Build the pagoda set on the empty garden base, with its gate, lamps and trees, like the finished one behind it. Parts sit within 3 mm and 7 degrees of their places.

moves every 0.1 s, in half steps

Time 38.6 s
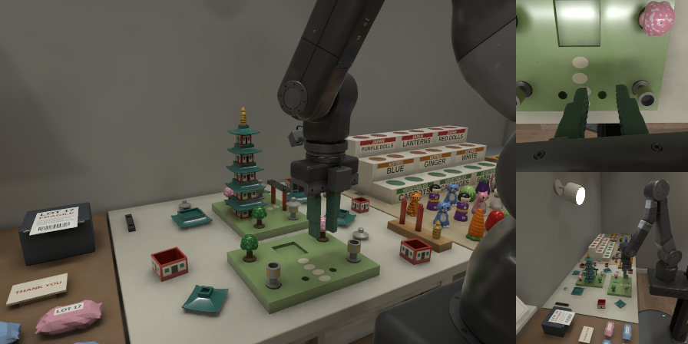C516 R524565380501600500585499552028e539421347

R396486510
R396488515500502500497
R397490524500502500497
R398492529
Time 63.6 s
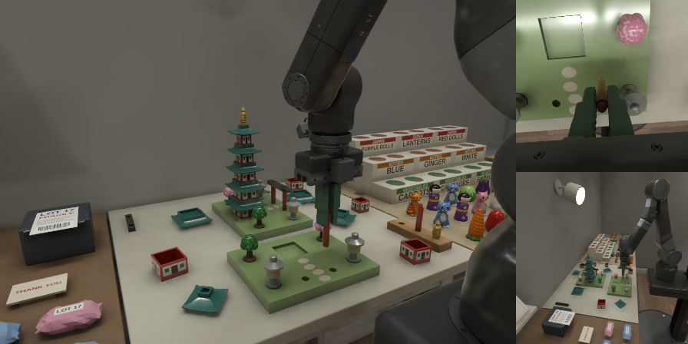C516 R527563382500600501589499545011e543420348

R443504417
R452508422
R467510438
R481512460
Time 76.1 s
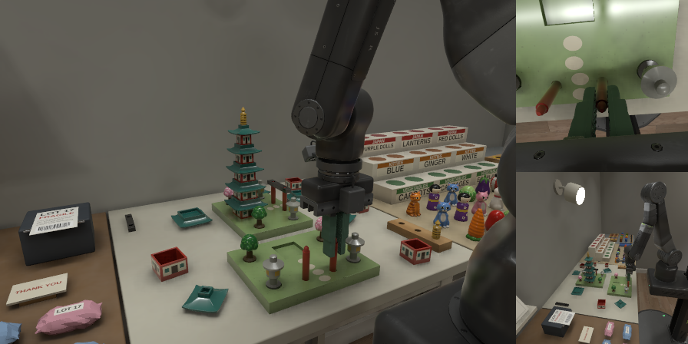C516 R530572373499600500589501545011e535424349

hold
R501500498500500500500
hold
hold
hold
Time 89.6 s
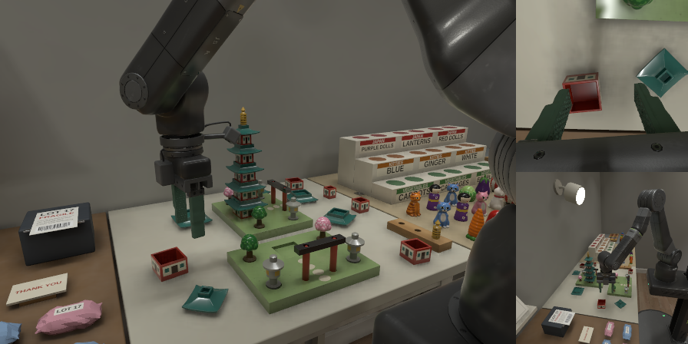C516 R466563380501600500556500417064e513433344

R443536511500496500500
R472534506
R493520502
hold
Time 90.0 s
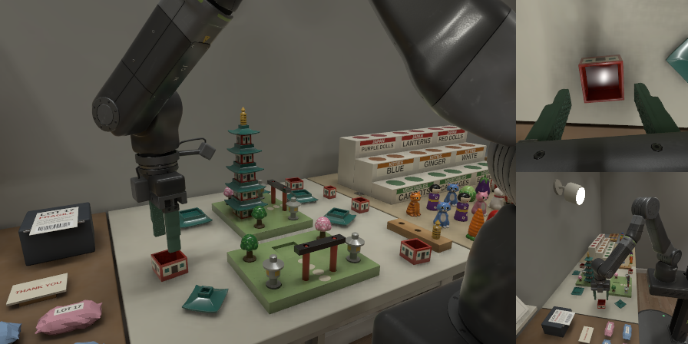C516 R458570381501600500557499418064e505440346

hold
hold
R501498498
hold
R502496497
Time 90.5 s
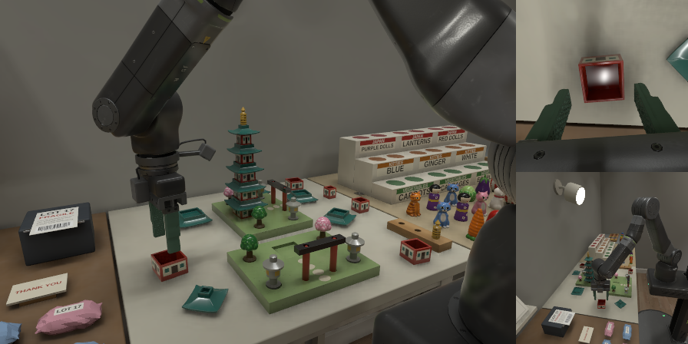C516 R457570381501600500557500418064e505440346

R504496498
hold
hold
hold
R503508500
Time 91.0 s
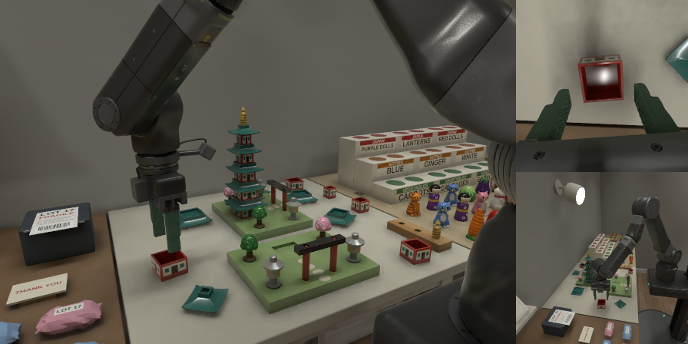C516 R458570381501600500557500418064e505440346

R503520500
R503534500
R503542500500500503500
R503538500
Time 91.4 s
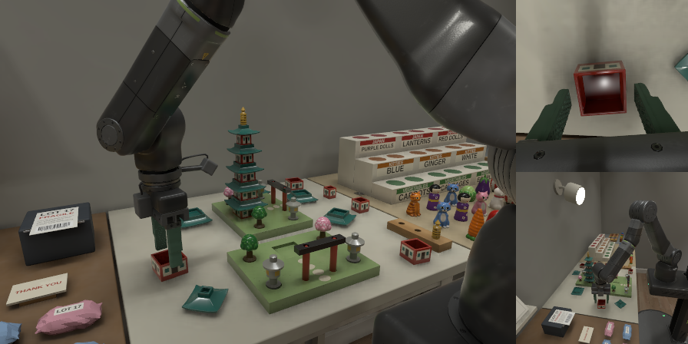C516 R458578381500600500557500418064e502444347

R503526500
R503512500
hold
R503498500
R501498498500500500493
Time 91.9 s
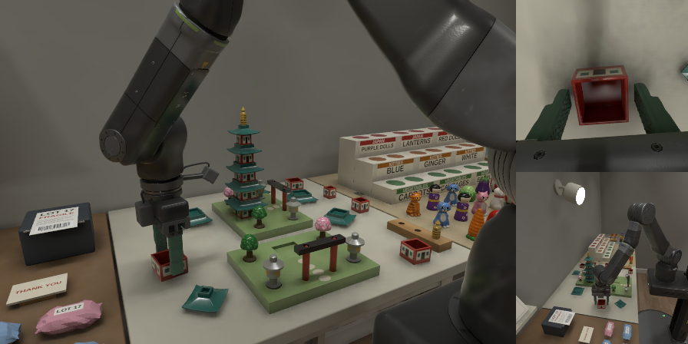C516 R458580381500600500557500418064e500446348

hold
hold
hold
R503498500500500500493
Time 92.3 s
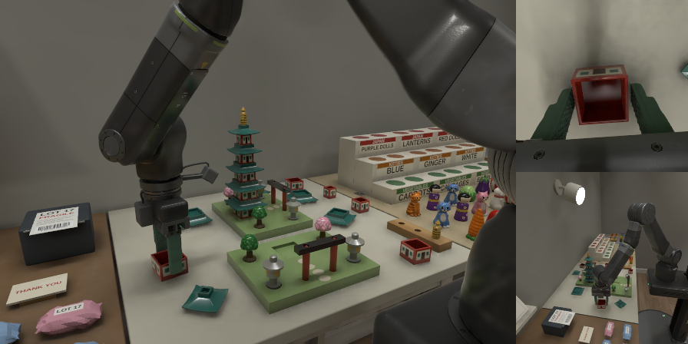C516 R458580381500600500557500418050e500446348

hold
R503500500500500500493
hold
R503500500500500500493
R503500500500500500504
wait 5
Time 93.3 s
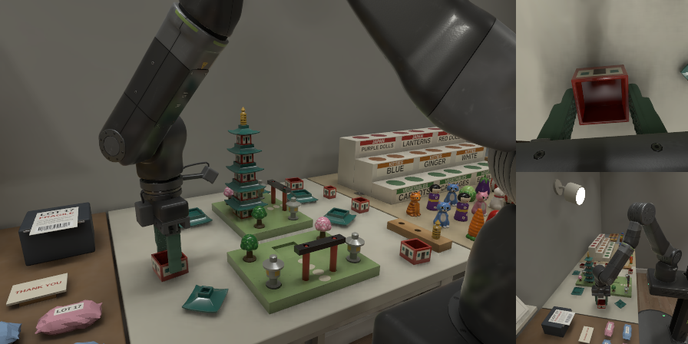C516 R458580381500600500557500418049e500446348

R506482499
R514464501
R532442505500502500500
R551428507500504500500
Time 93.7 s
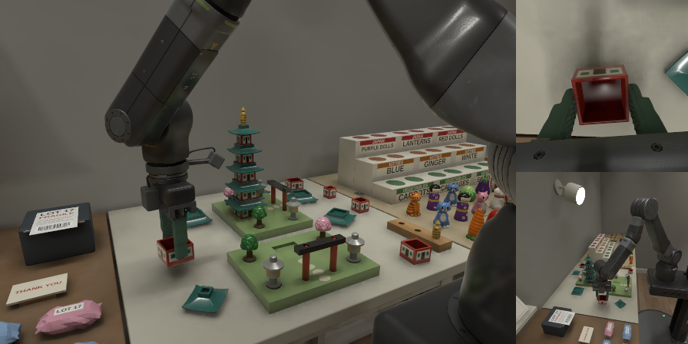C516 R462572382500600500557500418049e505441347

R567422512500506500500
R579428513500506500500
R590440515500506500500
R597452516500508500500
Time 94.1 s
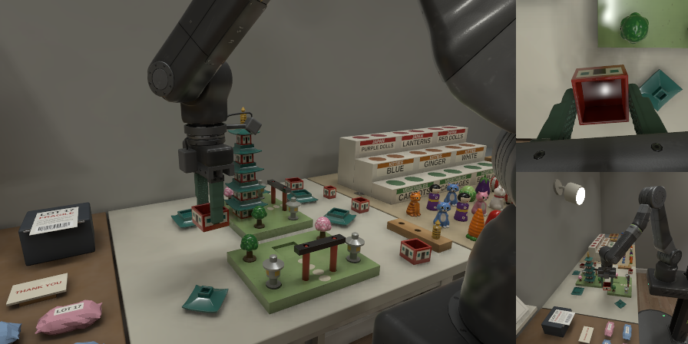C516 R480558385499600500553500415049e521429345

R603470518500508500500
R606492517501506498500
R603518518501506498500
R596538517501506498500
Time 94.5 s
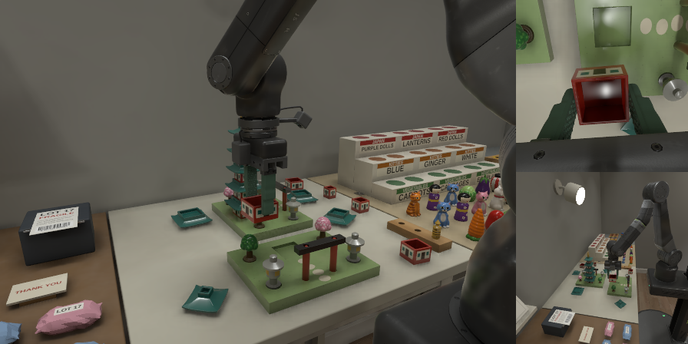C516 R501558389499600500548501412049e533423346

R581556513500506500500
R564566510500506500500
R538560507
R518544504
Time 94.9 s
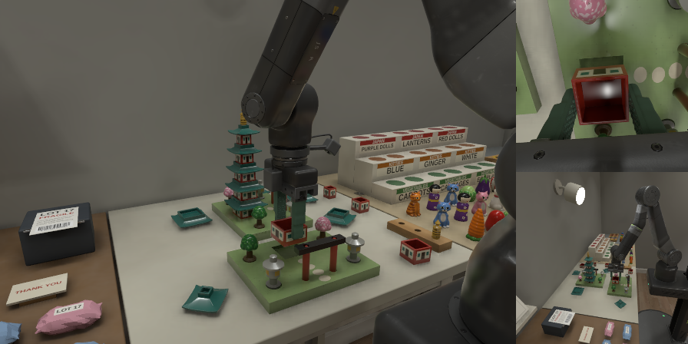C516 R513571391499600500545500411049e530427355

R506522499
hold
hold
hold
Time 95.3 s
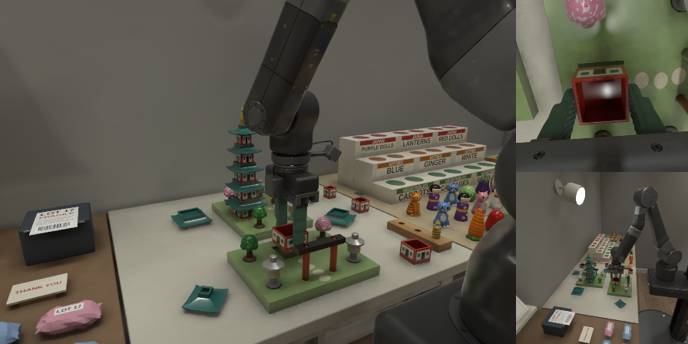C516 R513573391500600500545501411049e528429357

R501508498
R501518498500502500500
R503520500
R503516500500500500513
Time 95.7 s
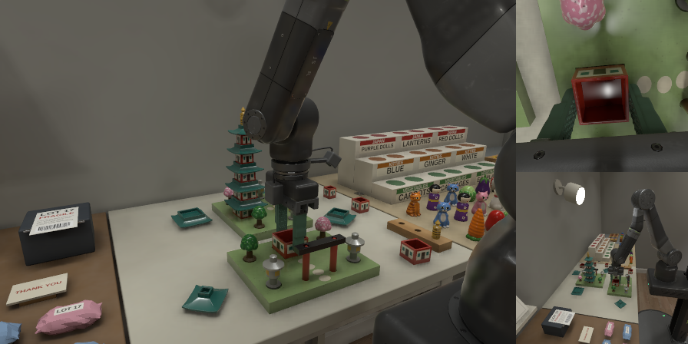C516 R513576391500600500545500411049e526431359

R501510498
hold
hold
hold
hold
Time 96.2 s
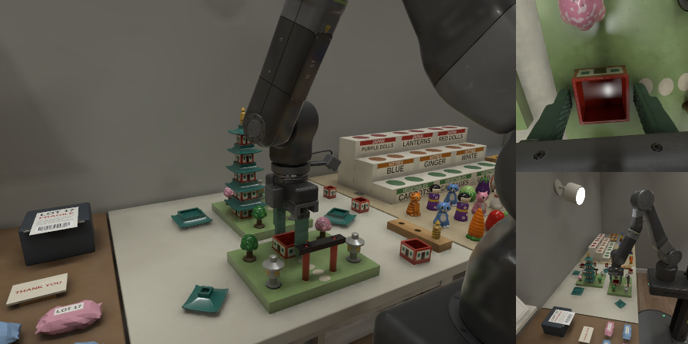C516 R513577391500600500545500411062e525432360

R503482500
R500462500500500500504
R485446503
R463442509
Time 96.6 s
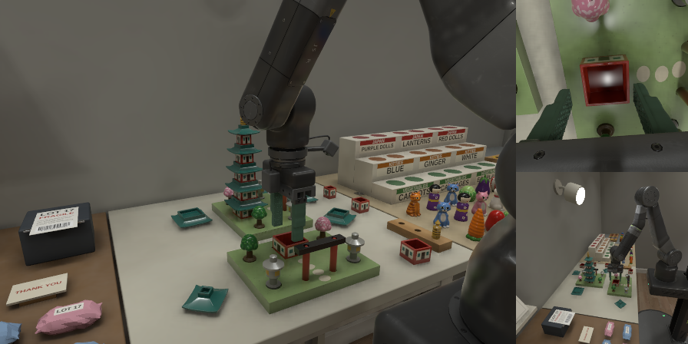C516 R511569391500600500545500411062e529428356

R434452522500498500500
R414468534
R406480545500498500500
R405488553500498500500
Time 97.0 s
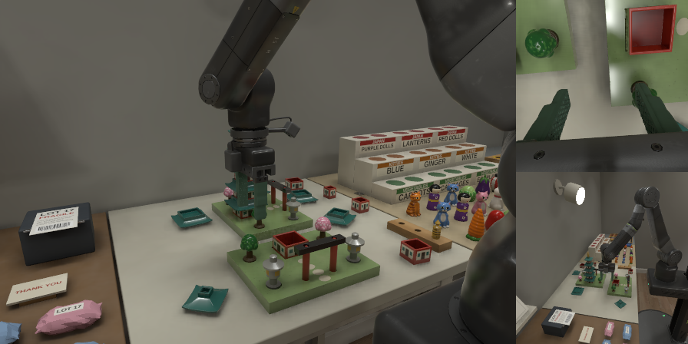C516 R492562400500600500546500411066e527429354

R407494559500498500500
R412498563500496500500
R419502571
R423504575
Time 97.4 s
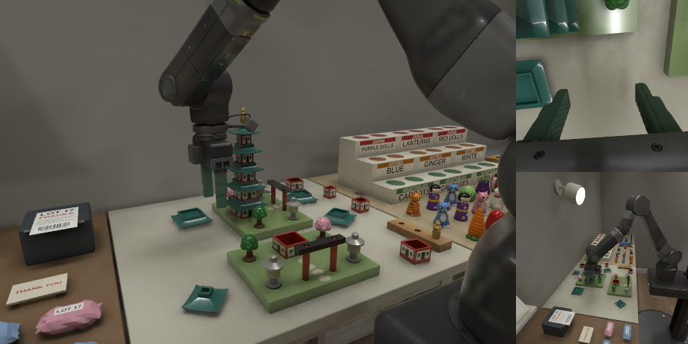C516 R473562414501600500548499412066e517438362

R428508578502498501500
R433512582502496501500
R444520584
R456530575
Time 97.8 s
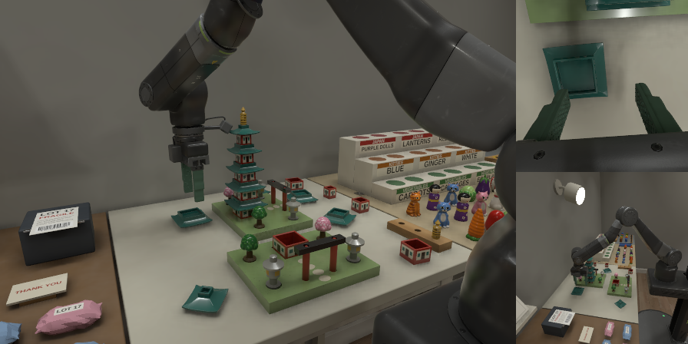C516 R461565430501600500549500413066e507451372

R473534550
R487532526
R497518510
hold
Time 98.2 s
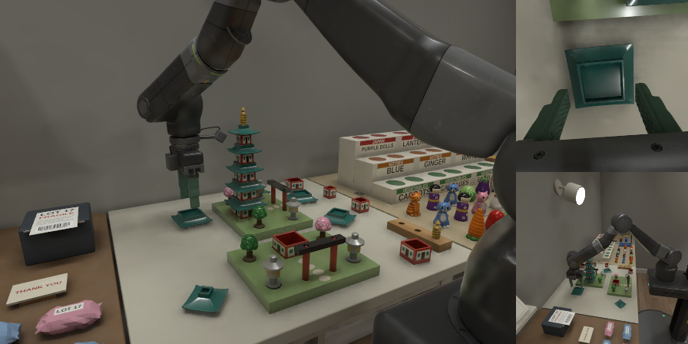C516 R456572437501600500550500413066e503460377

R503498500
hold
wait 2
R503514500499498502500
R504532498
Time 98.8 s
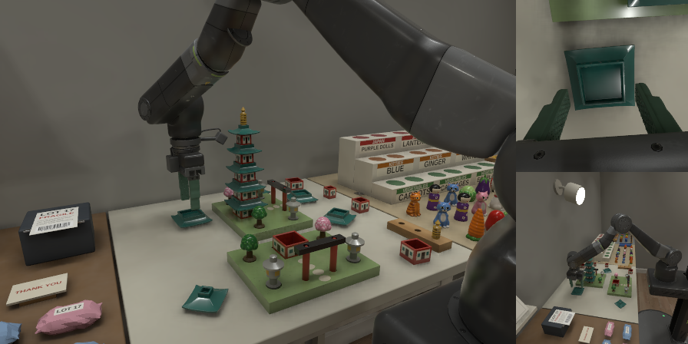C516 R457574437500600500550500413066e503460378

R503540500
R501534498
R501520498
hold
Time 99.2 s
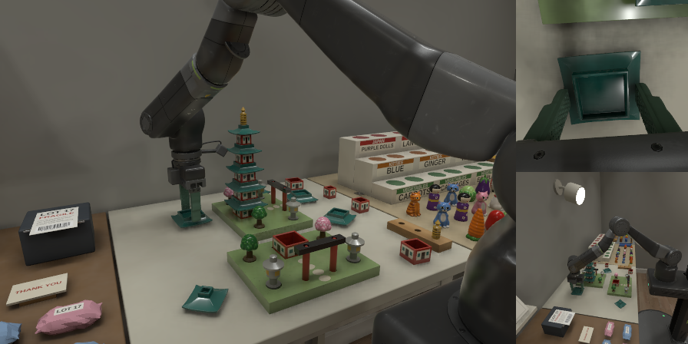C516 R457580437500600500550500414066e501464379

hold
R503498500500500500493
hold
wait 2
R501498498500500500493
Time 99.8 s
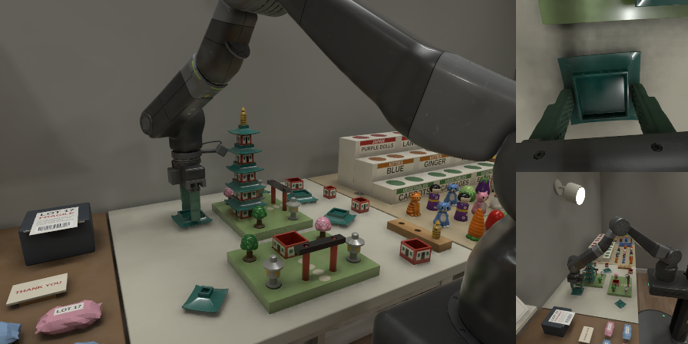C516 R457580437500600500550500414059e501464379

hold
R501498498500500500493
hold
hold
hold
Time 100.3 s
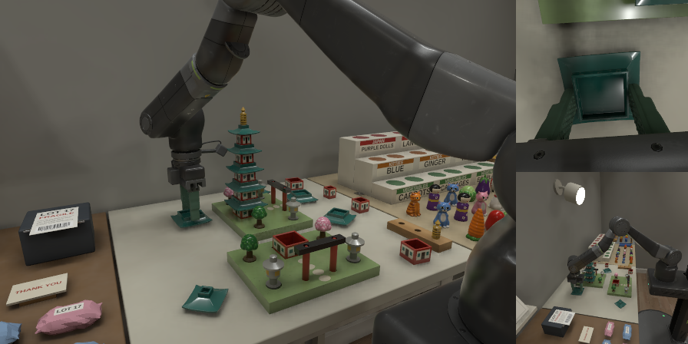C516 R457580437500600500550500414052e501464379

R506484492
R511470483
R521454463
R535448443
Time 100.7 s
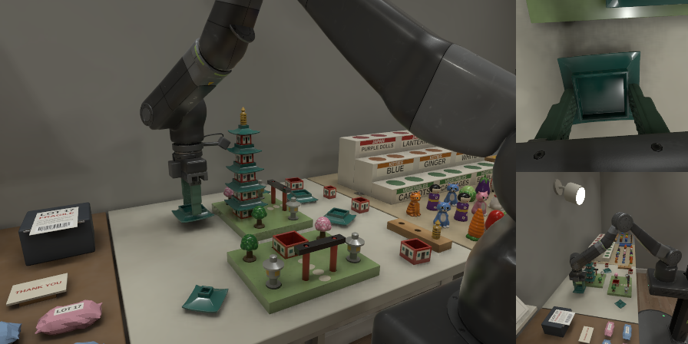C516 R459574432500600500550500414052e504459376

R548446429500502500500
R557452425
R564456425500502500500
R570462428500504500500
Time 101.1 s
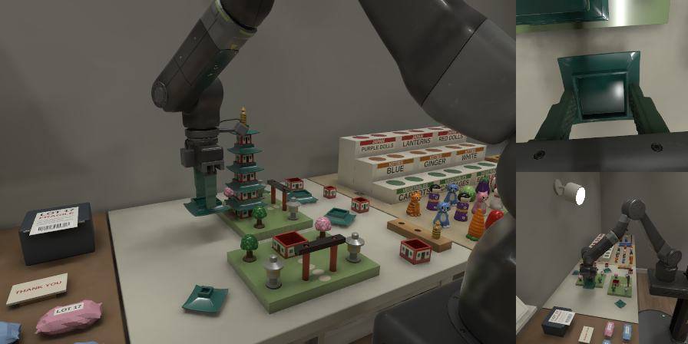C516 R472564416500600500549500413052e513443365

R576466430
R579472432498502499500
R585478437498502499500
R590484441
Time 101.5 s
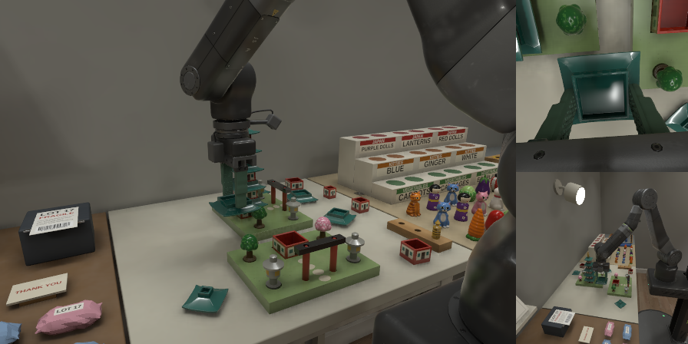C516 R486560403500600500547500412052e524431356

R593492446500502500500
R594502452500504500500
R589516461
R579528471
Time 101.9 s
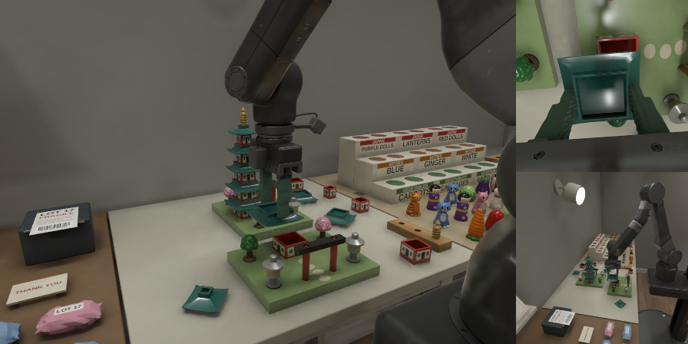C516 R508561393500600500546500411052e534424351

R554534484
R529532492
R511518496
R504504498
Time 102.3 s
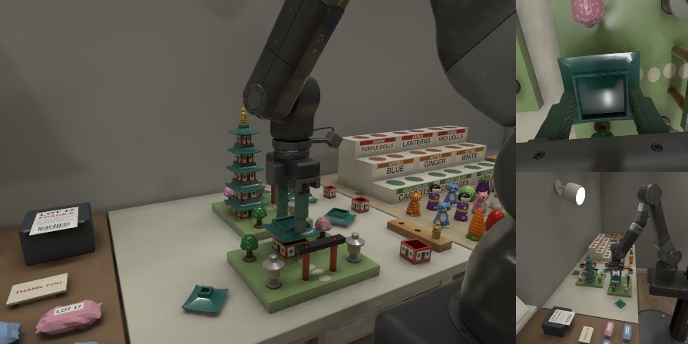C516 R514567391500600500546500411052e533426353

hold
hold
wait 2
R498506499500502500500
R498514499
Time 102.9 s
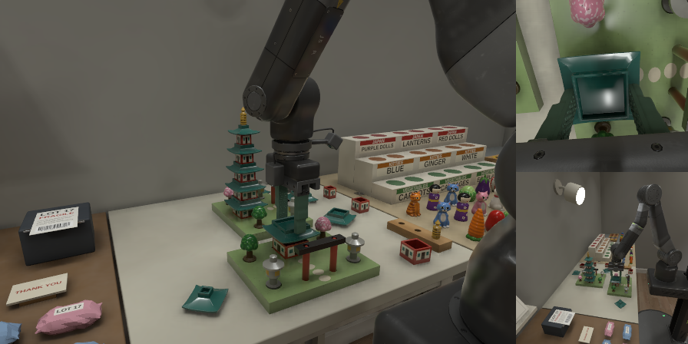C516 R513568391500600500545500411052e533426354

R500518500
R501516498500500500513
hold
hold
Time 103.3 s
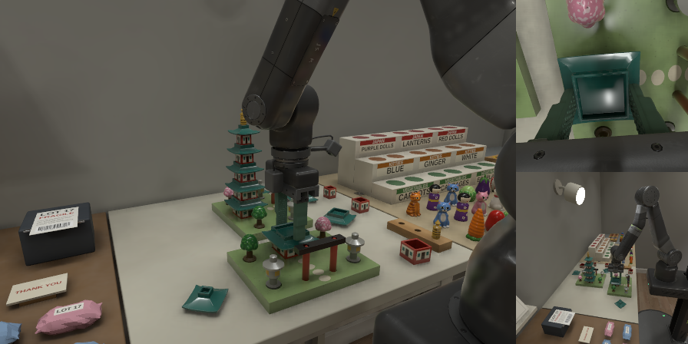C516 R513570391500600500545500411052e530428356

R503500500
hold
hold
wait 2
R501484498
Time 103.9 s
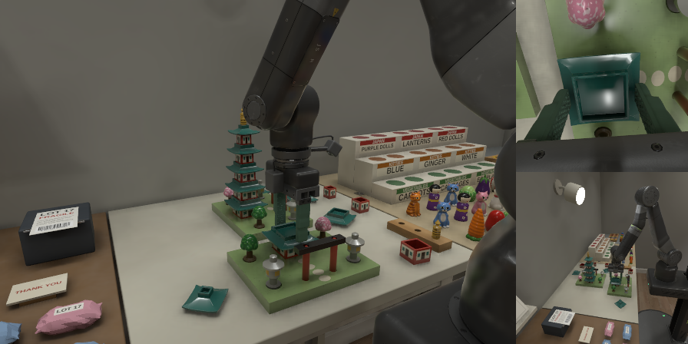C516 R513570391500600500545500411065e530428356

R503470505500500500493
R511460521
R521456545500502500500
R528454568500504500500
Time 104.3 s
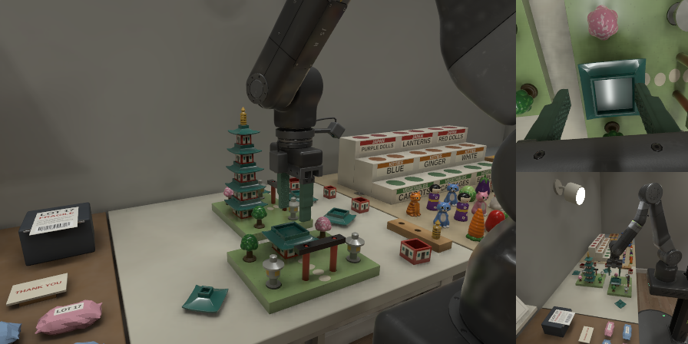C516 R516562398500600500544500410058e537424354

R533454584500504500500
R534460596500504500500
R532466599500504500500
R528474601501504498500
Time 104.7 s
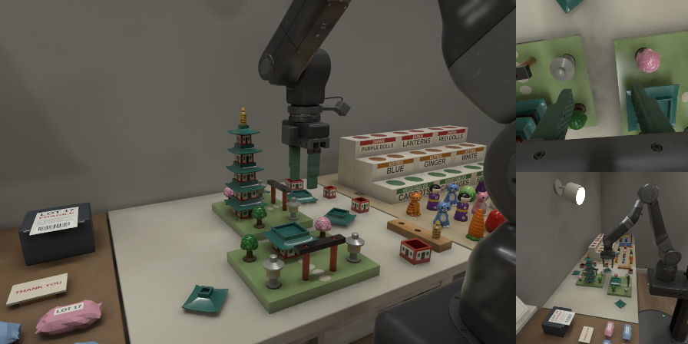C516 R523554418500600499541499409058e543425360

R525480604501504498500
R521486606500504500500
R518492606500504500500
R515500606501506498500
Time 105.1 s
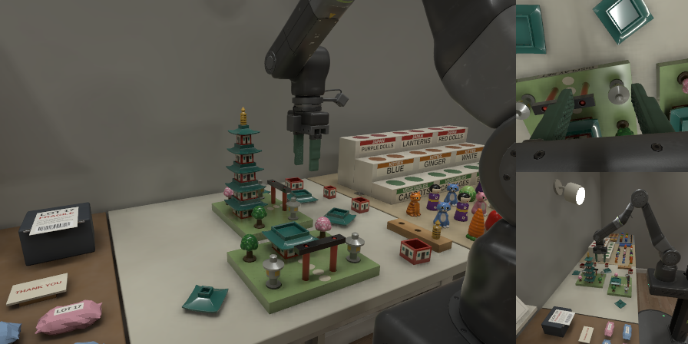C516 R527551441500600499539499408058e544430373

R513504607503506500500
R511510605
R507516605502504501500
R502522604500506500500
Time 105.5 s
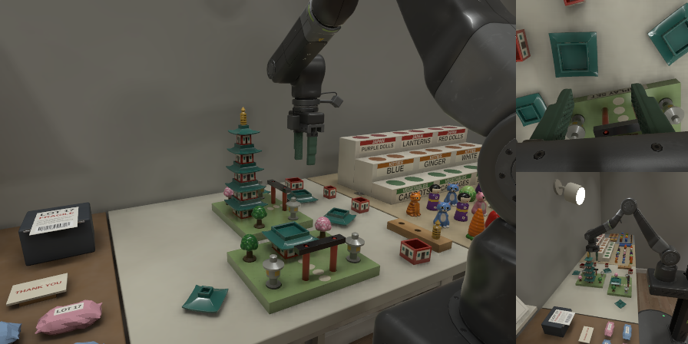C516 R529554465500600499535499406058e543441388

R500528604
R496534602503504500500
R494538597503504500500
R491542589502504501500
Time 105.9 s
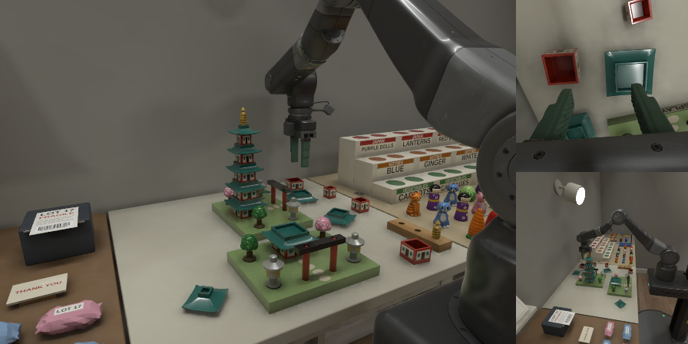C516 R528561484500600499532499405058e541459403

R490546581
R493540558
R494528533501502498500
R494512513
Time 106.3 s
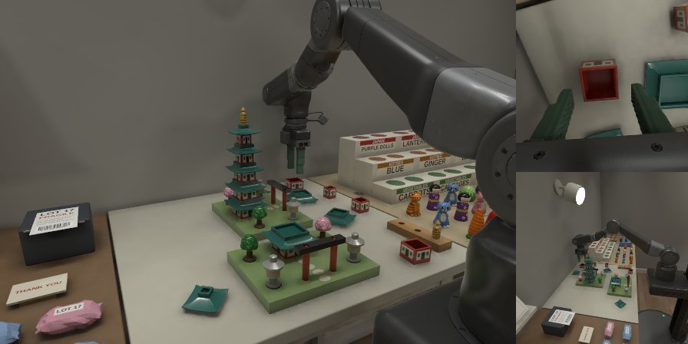C516 R527570498500600499531499405058e540475413

R496504502
R498498499502500501500
hold
R501500498
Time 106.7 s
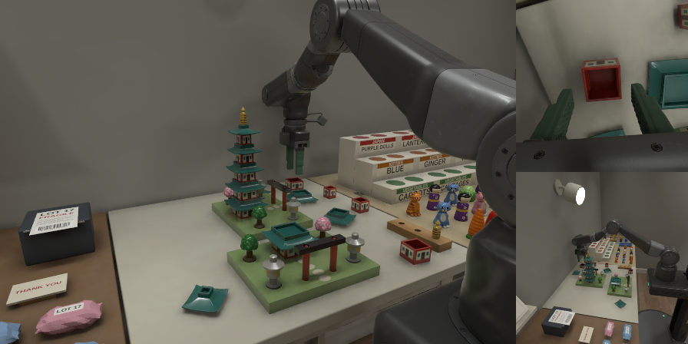C516 R526570498500600499531500405058e539476413

R501510498
R500520497
R500532497502498501500
R500540497
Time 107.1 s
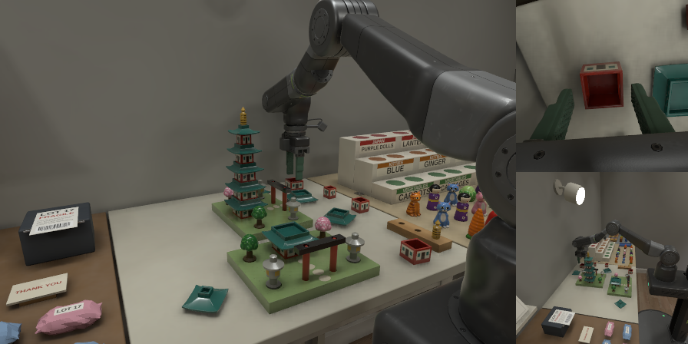C516 R526576498499600500531500405058e539478414

R500538497
R498526499
R500512497
hold
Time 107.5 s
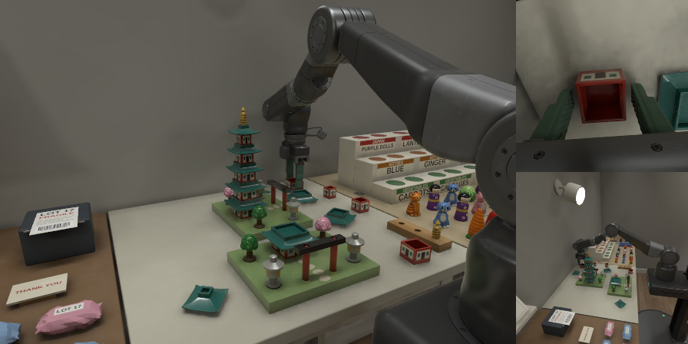C516 R526581498499600500531500405058e539481415

hold
R500498500501500498493
hold
R500498497500500500500
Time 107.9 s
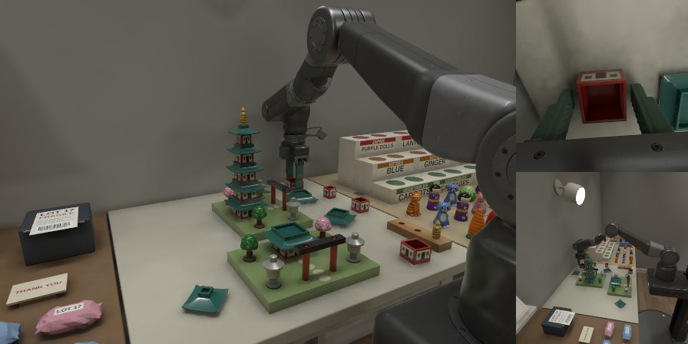C516 R526581498500600500531500405051e538481415

hold
R501498498500500500493
hold
R500498497500500500493
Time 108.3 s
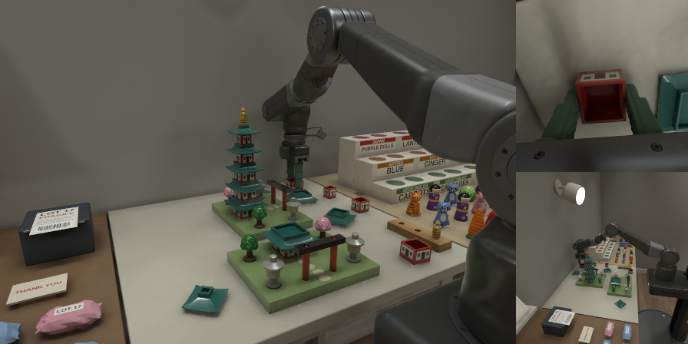C516 R526581498500600500531500405044e538481415

hold
R498498499500500500493
R500498500500500500504
hold
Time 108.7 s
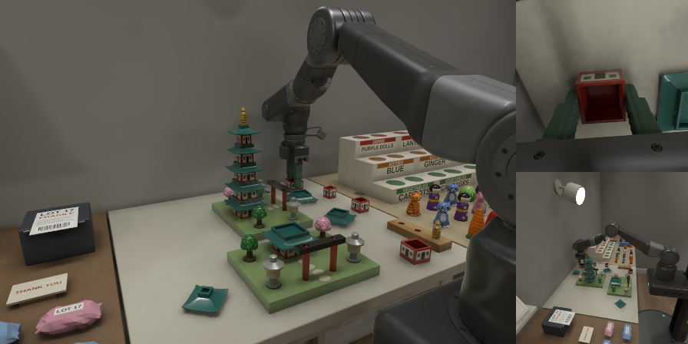C516 R526581498500600500531500405043e538481415

hold
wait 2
R502482494
R507466485
R518450464500498500500
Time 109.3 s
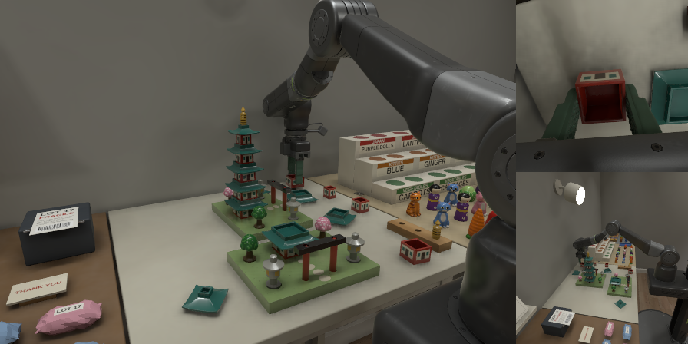C516 R527576496500600500532500405043e539478414

R530446439
R533448419500498500500
R533456406500496500500
R528462400500496500500
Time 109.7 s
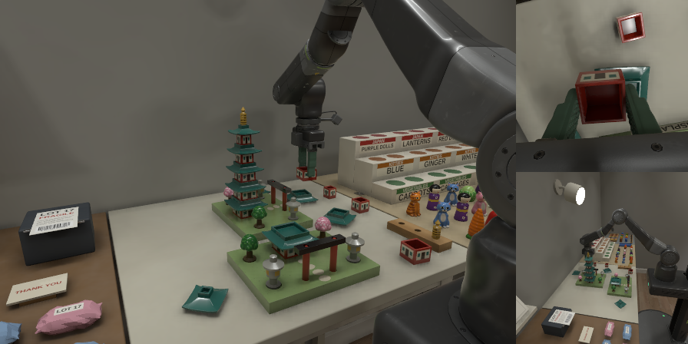C516 R534566479500600501534501406043e543458404

R523466396500496500500
R516472396498496499500
R512476395498496499500
R506480393498496499500
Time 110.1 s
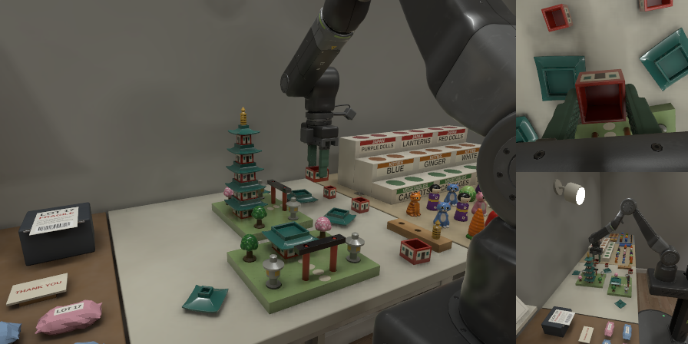C516 R537561456500600501537501407043e546442389

R500482390500496500500
R491486391499496502500
R486488392497496500500
R477490393498496499500
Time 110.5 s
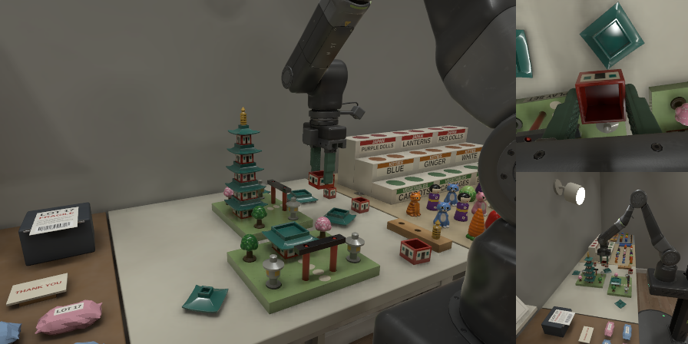C516 R535558433500600500540500408043e547431375

R472494394500494500500
R468498396
R462500399499496502500
R454502403500496500500
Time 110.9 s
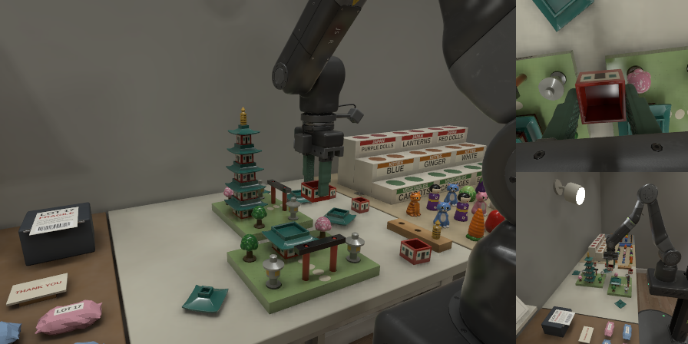C516 R527558411500600501543501410043e545425361

R449506404500496500500
R445510411
R448512424499498502500
R458514447
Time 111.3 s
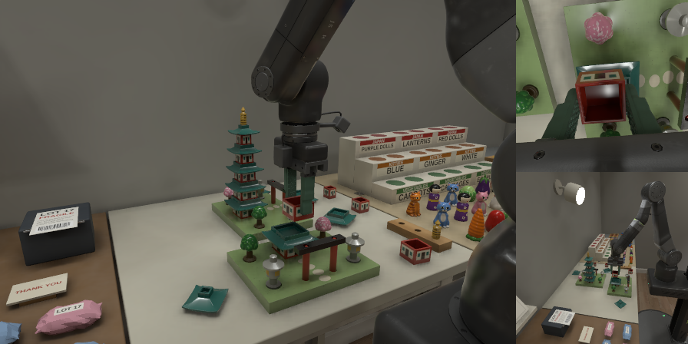C516 R516561394500600501544501410043e539423352

R470514466499498502500
R484510485
hold
hold
